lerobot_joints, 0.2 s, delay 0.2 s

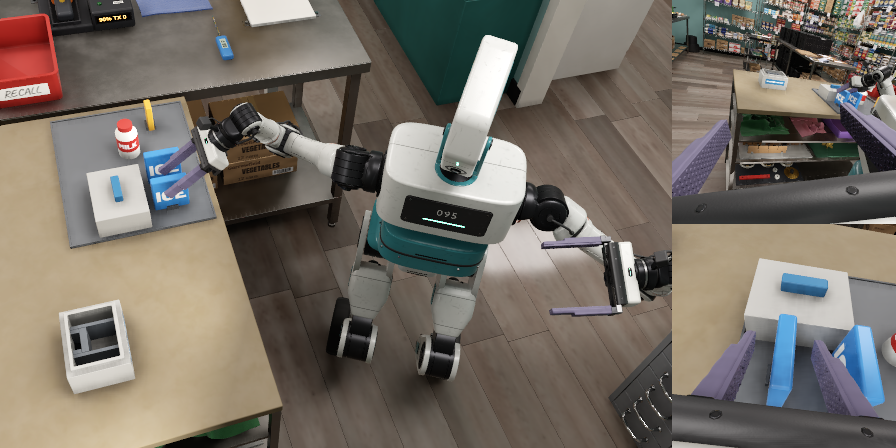R joints -50 39 106 133 -122 100 28, 151 -678 100, 39 -66 -64, -86 -51 0, 66. L joints 23 63 28 118 -39 77 -6, 332 220 277, 22 -97 -13, -90 -25 35, 128. Torso joints 242. Base. Camera 1237 -182 1471, -61 -4 -79, -19 98 10
{"right_j1.pos": -49.8, "right_j2.pos": 38.8, "right_j3.pos": 105.6, "right_j4.pos": 132.8, "right_j5.pos": -122.3, "right_j6.pos": 100.2, "right_j7.pos": 28.3, "right_grip.pos": 52, "left_j1.pos": 22.8, "left_j2.pos": 63.3, "left_j3.pos": 27.6, "left_j4.pos": 118.0, "left_j5.pos": -39.4, "left_j6.pos": 76.8, "left_j7.pos": -5.5, "left_grip.pos": 100, "t1.pos": 241.5, "forward.pos": 0.0, "left.pos": 0.0, "turn_left.pos": 0.0}

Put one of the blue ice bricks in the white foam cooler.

{"right_j1.pos": -49.9, "right_j2.pos": 39.3, "right_j3.pos": 105.9, "right_j4.pos": 132.3, "right_j5.pos": -121.8, "right_j6.pos": 100.7, "right_j7.pos": 28.5, "right_grip.pos": 18, "left_j1.pos": 22.8, "left_j2.pos": 63.3, "left_j3.pos": 27.6, "left_j4.pos": 118.0, "left_j5.pos": -39.4, "left_j6.pos": 76.8, "left_j7.pos": -5.5, "left_grip.pos": 100, "t1.pos": 241.5, "forward.pos": 0.0, "left.pos": 0.0, "turn_left.pos": 0.0}
